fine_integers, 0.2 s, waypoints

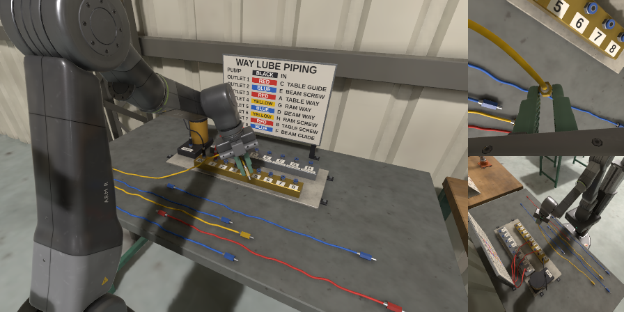R 566 -42 931, 14 -29 -95, 62 -72 31, 13. Base. Camera 27 -307 1356, 74 42 -53, 49 -87 0
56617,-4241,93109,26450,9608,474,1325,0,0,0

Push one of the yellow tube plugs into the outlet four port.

57943,-3040,93151,27499,8209,1976,40,14,4,0
